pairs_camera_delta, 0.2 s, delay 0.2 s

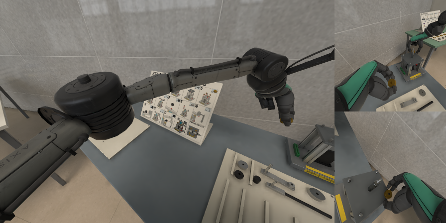R 656 73 373, 2 82 57, 6 -57 82, 33, tips 15 22 125, 24 71 126, 6 71 125, -10 40 66, -21 39 59. L 355 21 333, 41 88 23, -64 46 -61, 17, tips 17 -30 124, 24 -61 126, 7 -63 125, -10 -43 56, -22 -42 51. Base. Head 6 21. Camera 1209, -3 -82 -57

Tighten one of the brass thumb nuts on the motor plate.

R: position x=+3 y=-1 z=+1 rotation rx=-0.8 ry=-27.9 rz=-19.1 grip=-1 thumb thumb_x=+1 thumb_y=+1 thumb_z=+0 index index_x=+0 index_y=+0 index_z=+0 middle middle_x=+0 middle_y=+0 middle_z=+0 ring ring_x=+0 ring_y=+0 ring_z=+0 little little_x=+0 little_y=+1 little_z=-1 | L: position x=+1 y=+0 z=+1 rotation rx=-0.1 ry=+0.0 rz=+0.0 grip=-15 thumb thumb_x=+2 thumb_y=-15 thumb_z=-5 index index_x=-2 index_y=+8 index_z=-3 middle middle_x=+0 middle_y=+7 middle_z=-3 ring ring_x=+0 ring_y=+0 ring_z=+0 little little_x=+1 little_y=+0 little_z=+1
